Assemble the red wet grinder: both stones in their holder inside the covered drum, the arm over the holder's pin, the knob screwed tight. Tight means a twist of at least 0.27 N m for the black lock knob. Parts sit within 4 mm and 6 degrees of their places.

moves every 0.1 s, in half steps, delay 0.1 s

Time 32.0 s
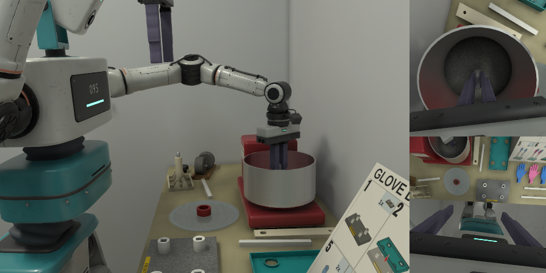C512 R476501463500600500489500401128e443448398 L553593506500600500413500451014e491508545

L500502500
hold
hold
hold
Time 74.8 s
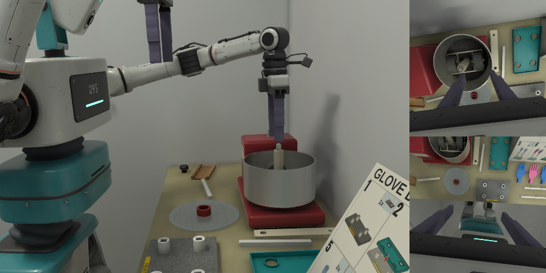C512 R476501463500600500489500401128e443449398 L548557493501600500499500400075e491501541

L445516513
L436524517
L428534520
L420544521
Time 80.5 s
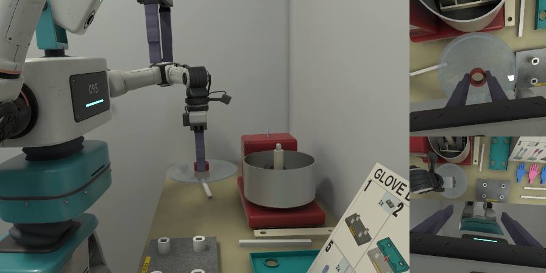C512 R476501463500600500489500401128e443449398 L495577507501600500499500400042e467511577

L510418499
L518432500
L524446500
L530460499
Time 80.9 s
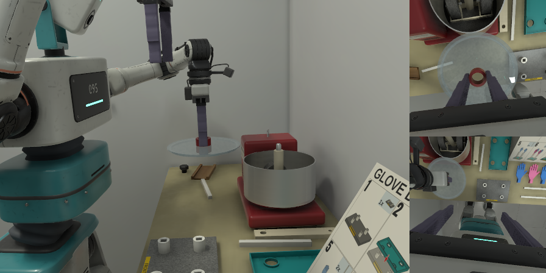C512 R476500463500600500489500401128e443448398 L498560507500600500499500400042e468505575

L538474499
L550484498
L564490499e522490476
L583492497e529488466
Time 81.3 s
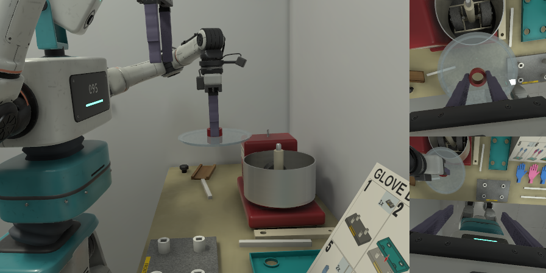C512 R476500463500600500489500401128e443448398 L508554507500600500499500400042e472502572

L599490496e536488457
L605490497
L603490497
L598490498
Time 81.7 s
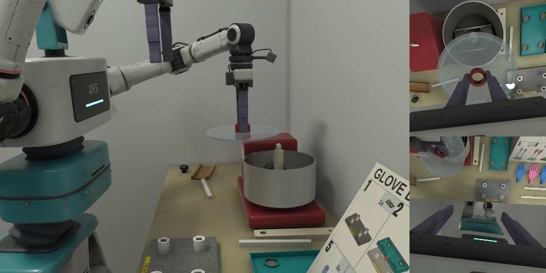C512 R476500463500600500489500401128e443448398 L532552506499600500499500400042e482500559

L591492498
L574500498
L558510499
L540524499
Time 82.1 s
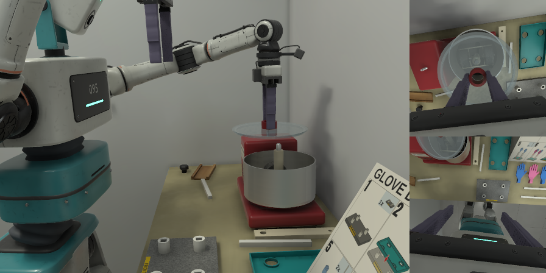C512 R476501463500600500489500401128e443448398 L548551506499600500499500400042e488500549

L526534500
L514530499e504506494
L506522501
L502510500
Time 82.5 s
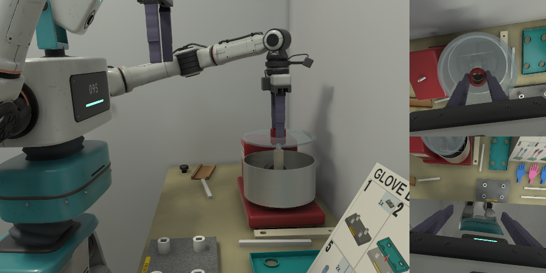C512 R476500463500600500489500401128e443448398 L553558506500600500499500400042e490502545

hold
hold
L498504500
L498510500
L500518500
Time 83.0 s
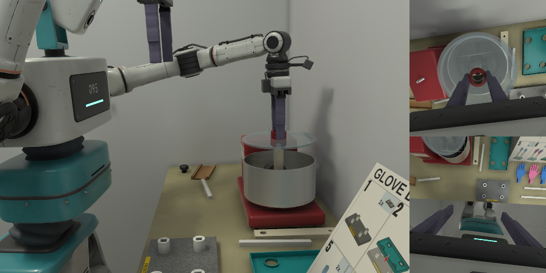C512 R476501463500600500489500401128e443448398 L553559506500600500499500400042e490502546

L500524500
L500526500
L500526500
L500526500
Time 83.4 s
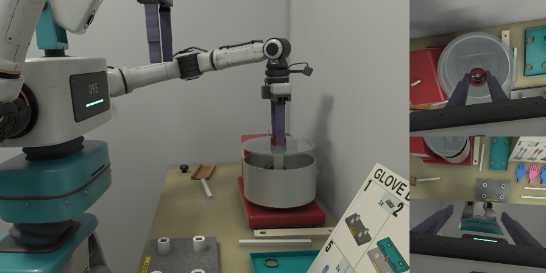C512 R476501463500600500489500401128e443448398 L553565506500600500499500400042e490506546

L500526500
L500526500
L500526500
L500524500
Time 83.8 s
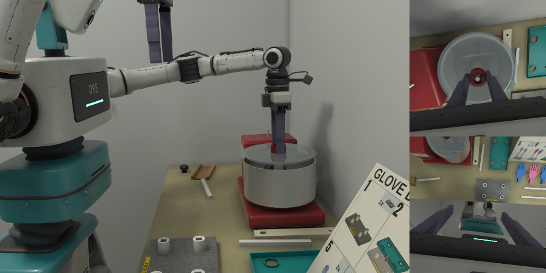C512 R476500463500600500489500401128e443448398 L553570506500600500499500400042e490508547

L500518500
L500510500
L500506500
hold
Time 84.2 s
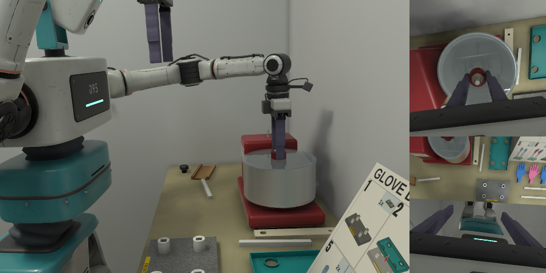C512 R476500463500600500489500401128e443448398 L553574506500600500499500400042e490510547

hold
L500502500500500500524
hold
hold
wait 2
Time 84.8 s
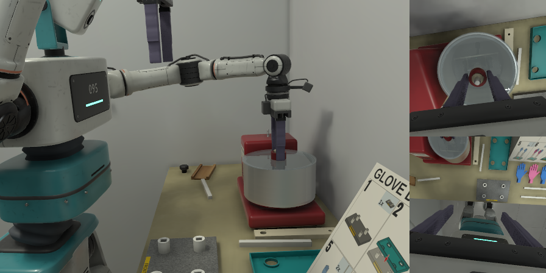C512 R476501463500600500489500401128e443448398 L553574506500600500499500400059e490510547

hold
hold
L500494500
L500486500
L500474500
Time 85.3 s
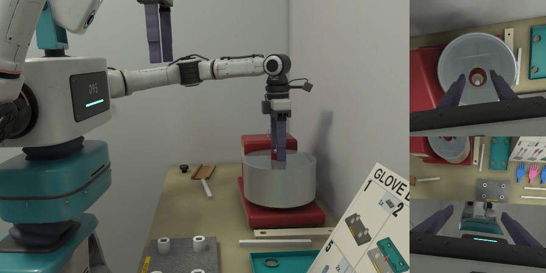C512 R476501463500600500489500401128e443448398 L553573506500600500499500400066e490509547

L500462500
L500448500e499470494
L500440500
L498442500
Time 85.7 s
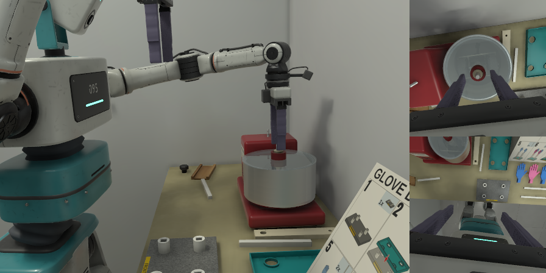C512 R476500463500600500489500401128e443448398 L553562506500600500499500400066e490504546

L496450500
L496456500
L494460499
L490466501
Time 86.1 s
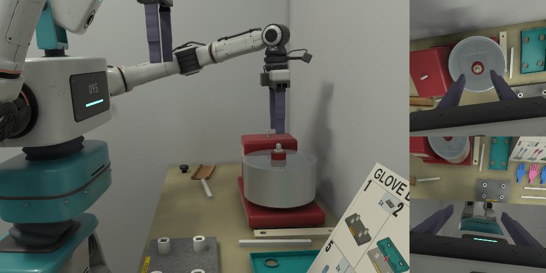C512 R476501463500600500489500401128e443448398 L552552506500600500499500400066e489500545

L488470501
L484478503
L482482502
L484488501
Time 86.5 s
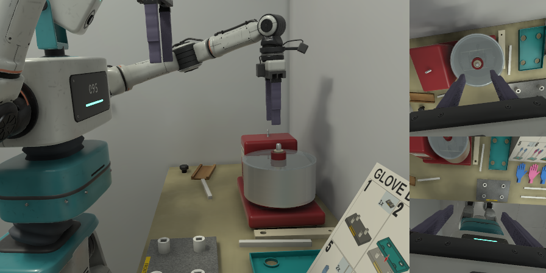C512 R476501463500600500489500401128e443448398 L548546506501600500499500400066e488498547

L486496501
hold
hold
hold
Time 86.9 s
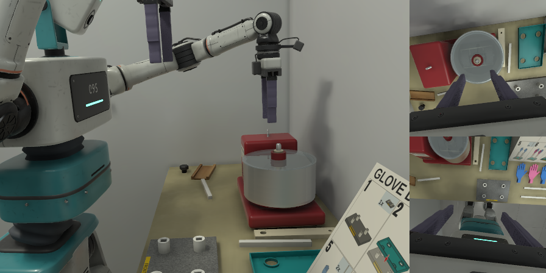C512 R476500463500600500489500401128e443448398 L547546506500600500499500400066e487497549

hold
B500500499
B500500490
B501500474
L500500496 B501500457
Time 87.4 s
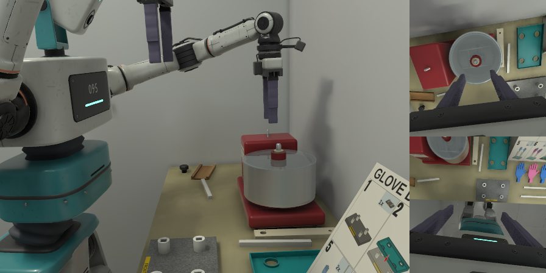C512 R476500461500600500485500401128e441448396 L548546501500600500495500400066e491498545

B502500445
R500500496 B502500439
L500500498 B502500440
L500500500500502500500 B501500446
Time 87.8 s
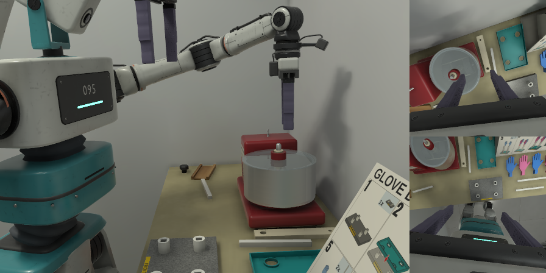C512 R477501448500600500470500405128e433448391 L554546476500600500480500402066e502498532

B501500458
B501500474
R500500504
L502500504500498500500
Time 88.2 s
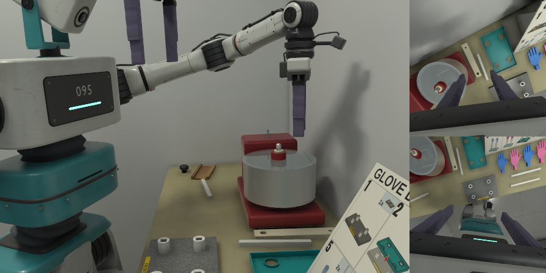C512 R475501439500600500459500409128e424448387 L555546459500600500468500405066e512498517

hold
hold
hold
hold
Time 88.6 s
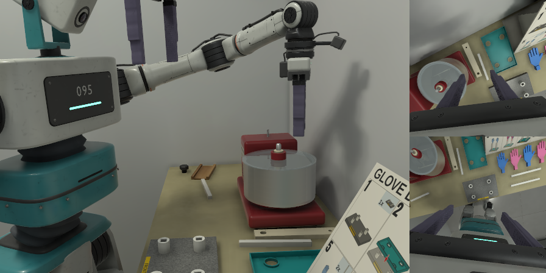C512 R475501440500600500460500408128e424448387 L556546460500600500469500405066e512497518

hold
L508516503500498500511
L518536504500496500500
L530562507500494500500
L538582507500492500500
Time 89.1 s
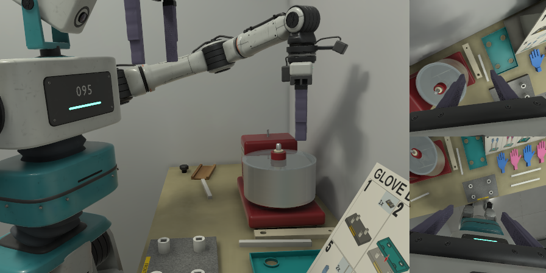C512 R475500440500600500460500409128e424448387 L557550460500600500471500404077e512499518

L540590507500492500500
L538588505500492500500
L534584507500492498500e505532488
L530578507500492498500
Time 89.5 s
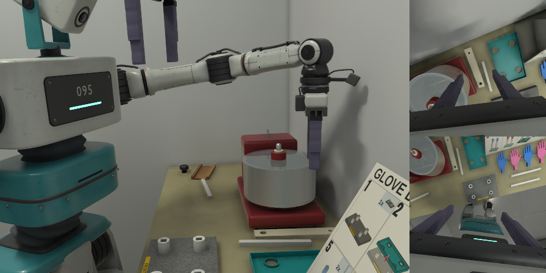C512 R476501440500600500460500409128e424448387 L566569462499600500477500403077e514509515

L526574504498494498500
L524572504498494500500
L520568504500494500500
L516564501500494498500
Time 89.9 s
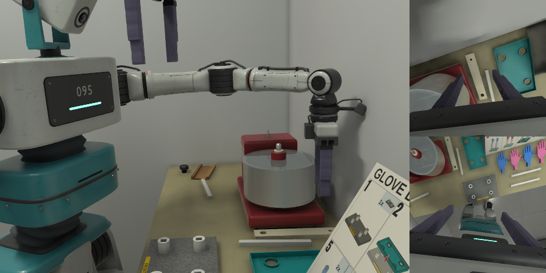C512 R475500440500600500460500409128e424448387 L572586463499600500482500402077e515516512

L510560501500494498500
L506554501
L504544500
L500530500
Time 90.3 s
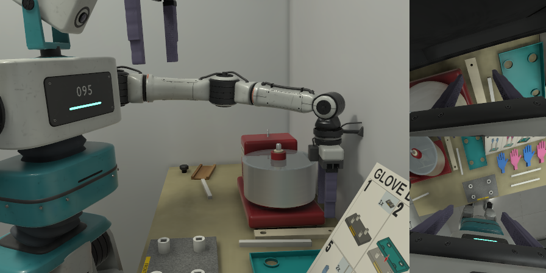C512 R475500440500600500460500409128e424449387 L574600463500600500486500401077e515523508

L500514500
L500504500
hold
hold
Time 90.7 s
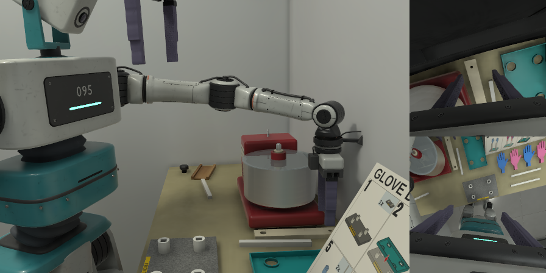C512 R475501440500600500460500409128e424449387 L574604463500600500486500401077e514525507

L500506500
L500512500
L500524500e498504496
L500532500
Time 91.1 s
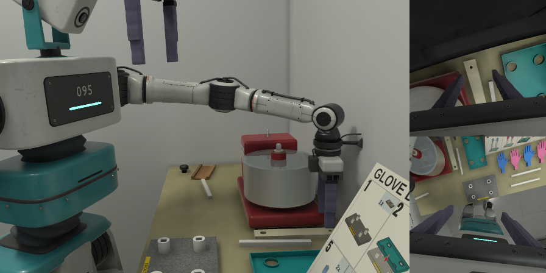C512 R475501440500600500460500409128e424449387 L574607463500600500486500401077e514526507

L500536500
L500536500
L500532500
L500528500
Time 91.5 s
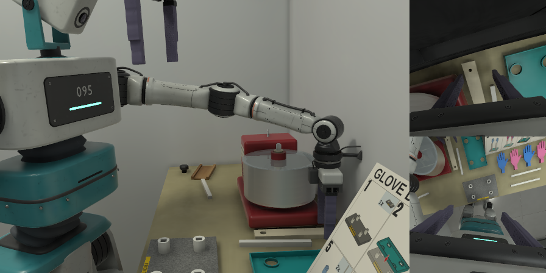C512 R475501440500600500460500409128e424449387 L574615463500600500486500401077e514530504

L500520500500498500500
L500512500500498500460
L502504500500500500460
L500502500500500500460
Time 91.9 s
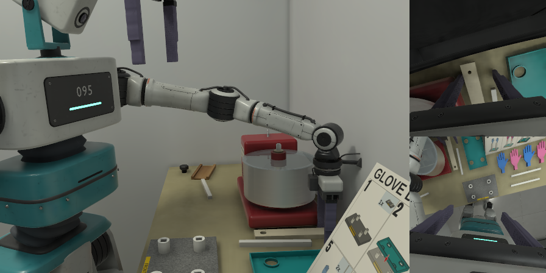C512 R475501440500600500460500409128e424449387 L574618464500600500487500401077e513532503

L500500500500500500460
L500500500500500500460
L500500500500500500490
L500500500500500500490
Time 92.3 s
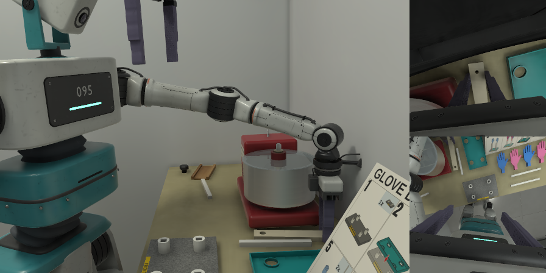C512 R475501440500600500460500409128e424449387 L574618464500600500486500401037e513532503

L500500500500500500490
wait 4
L500492500
L500482500
L500458500
L500436500500498500500
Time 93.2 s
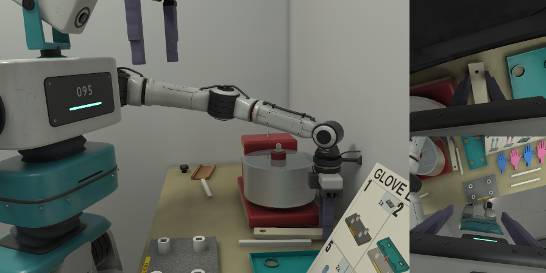C512 R476501440500600500460500409128e424449387 L574613463500600500486500401037e514530505

L500424502500486500500
L498420504500474502500e502456520
L497418508500468502500e502454518
L497422512500468502500e500460520
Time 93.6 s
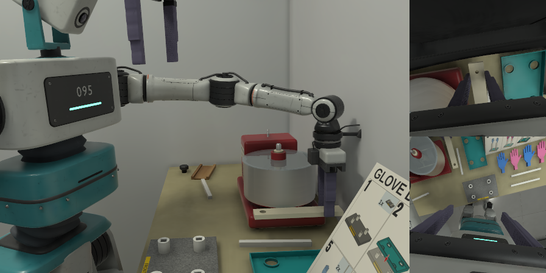C512 R476500440500600500460500408128e424448387 L574596464500600500503500400037e515520510

L495428516500470502500
L494434520500472500500
L494436522500472500500
L494438526500472502500
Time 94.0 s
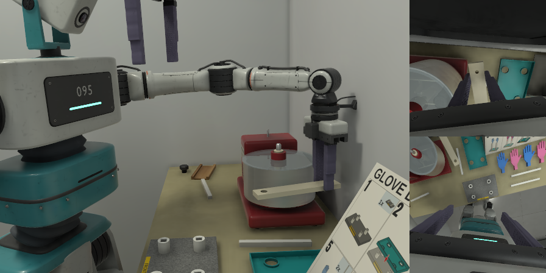C512 R476501440500600500460500409128e424449387 L573580468501600500526500403037e514513516

L491442529500474502500
L491448533500476500500
L491452539500474500500
L488454543500474502500e489476537
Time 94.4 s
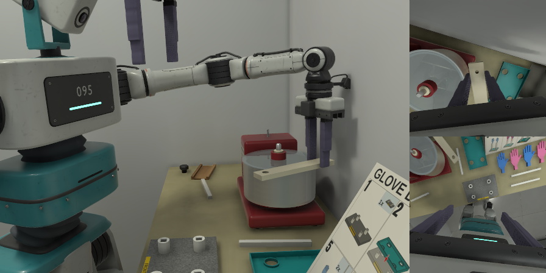C512 R476501440500600500460500409128e424449387 L572570475501600500543499410037e513510521

L486456551500474502500e486476543
L485460557500472502500
L485466559500470502500
L485472559500472502500
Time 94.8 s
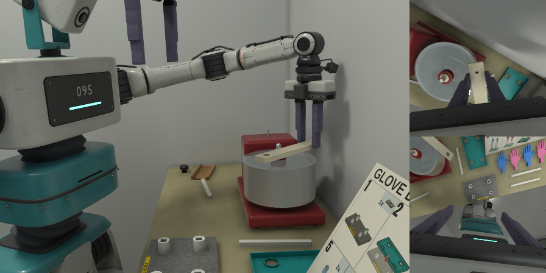C512 R475501440500600500460500409128e424448387 L568560488500600500564499423037e509505534

L485476561500472500500
L484480565502472500500
L482484571502470502500
L479486579500466502500
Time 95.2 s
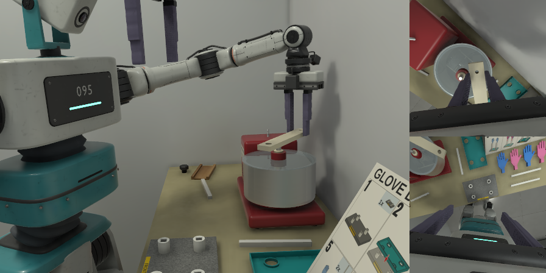C512 R475501440500600500460500409128e424448387 L565555501501600500577500436037e506504542

L476488592498462500500
L473490602500458502500e459504561
L473492604500456502500e453504558
L475496600500456500500
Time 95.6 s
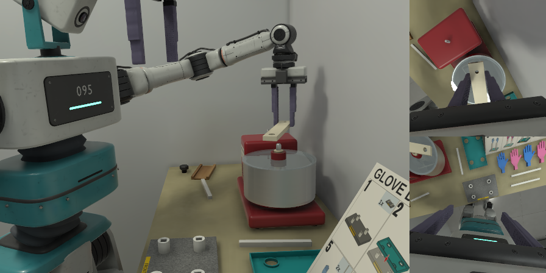C512 R475501440500600500460500409128e424448387 L559553525500600500594500467037e495506559

L478502592500460500500
L479506581500466502500
L485514561500474502500
L490518541502480500500
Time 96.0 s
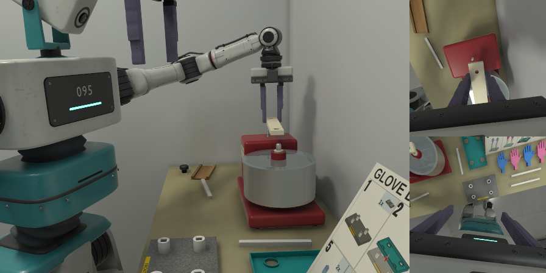C512 R475500440500600500460500409128e424449387 L555555543500600499600500494037e487509567

L494520524502488500500
L497516510500496500500
L500508502
hold
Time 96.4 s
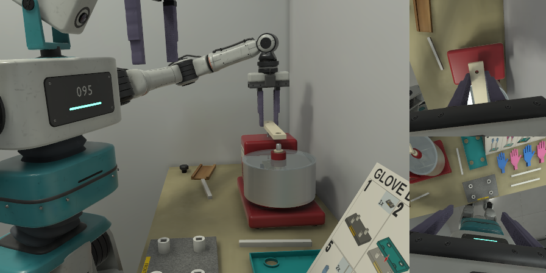C512 R476501440500600500460500409128e424449387 L554558546500600500600500499037e485511569

hold
L500502500
L500506500498500500500
L500510500
L500512500
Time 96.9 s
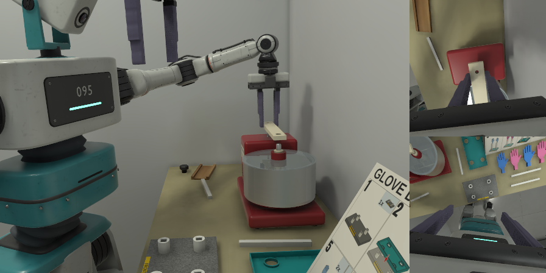C512 R476501440500600500460500409128e424449387 L554559546500600500600500499037e485511569

L500514500
L500514500498500500500
L500516500
L500516500
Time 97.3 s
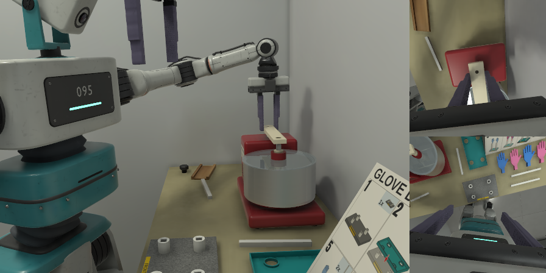C512 R476501440500600500460500409128e424449387 L554562546500600499600500499037e484512569

L500516500
L500514500
L500512500
L500512500
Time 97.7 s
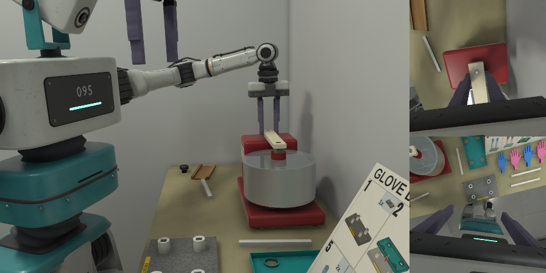C512 R476501440500600500460500409128e424449387 L554566546500600499600500499037e484513570

L498510500
hold
L500502500
hold
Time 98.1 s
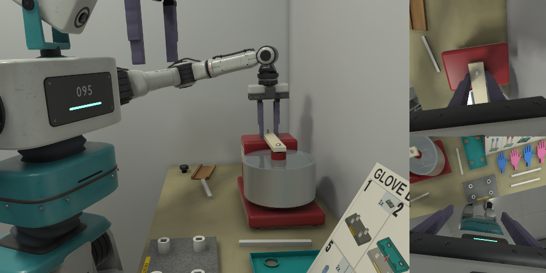C512 R475501440500600500460500409128e424449387 L554567546500600499600500499037e484513570

hold
L500504500500500500523
hold
hold
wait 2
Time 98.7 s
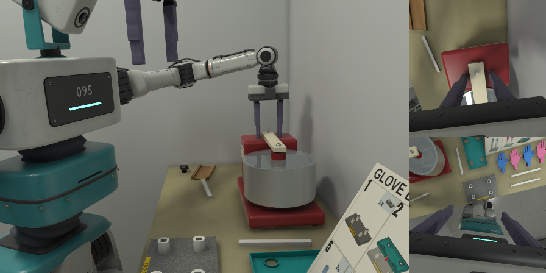C512 R476501440500600500460500409128e424449387 L554568546500600500600500499060e484513570

hold
L500494500
L500488500
L500478500
L500468502500498500500
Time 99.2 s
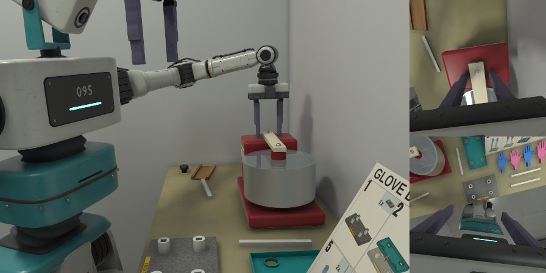C512 R475501440500600500460500409128e424449387 L554566546500600499600500499060e484513570

L496462506500496500506
L487464511500496500500
L478472518500496500500
L474482524500496500500
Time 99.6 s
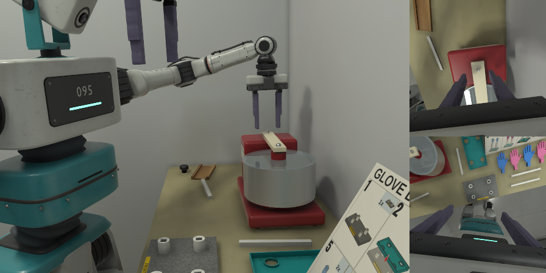C512 R476501440500600500460500409128e424449387 L552559547500600499600500501060e483512570

L469490530500494500500
L463496537500494502500
L456504542500494502500
L448512550500492500500
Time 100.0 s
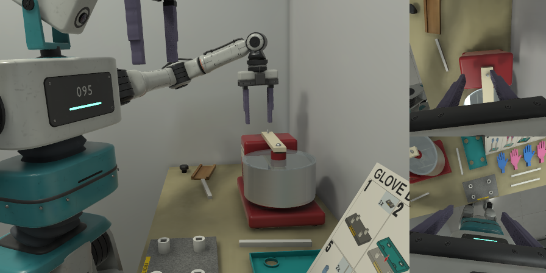C512 R475501440500600500460500409128e424449387 L544556555500600499600500506066e475514576

L439520557500490500500
L434528563500490502500
L432532564500490502500e428534522
L430538566500490500500e420526521
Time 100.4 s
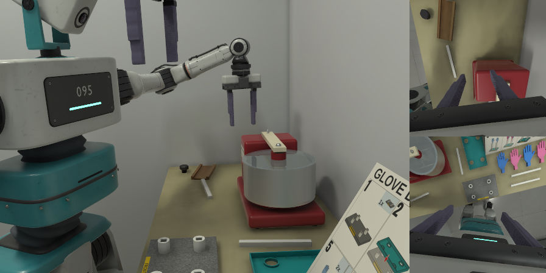C512 R475500440500600500460500409128e424448387 L530561569500600499599500514066e459521582

L428542566500488500500e412506519
L428542568502488502500e408486514
L430542566500490502500e413474509
L430544566500488500500
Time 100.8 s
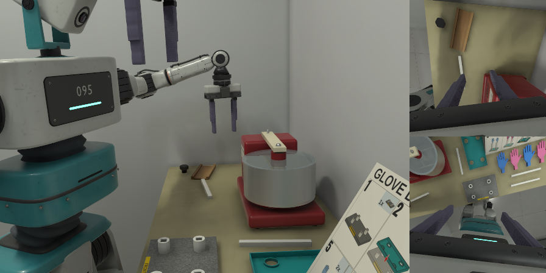C512 R475501440500600500460500409128e424449387 L514571583500600499598500522066e439519585

L430546568502488500500
L430548566500488500500
L430548566500488500500e441514491
L432550564502488500500
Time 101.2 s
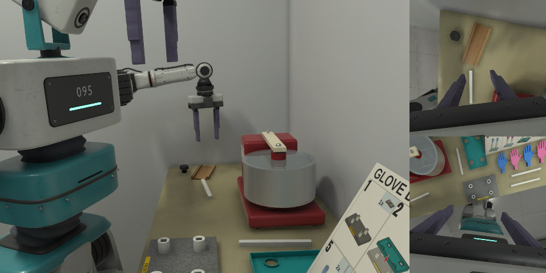C512 R475500440500600500460500408128e424448387 L498581598500600499595500531066e423520584

L434552563500490500500
L434552563500490500500
L441552555502490500500
L450550546502490502500
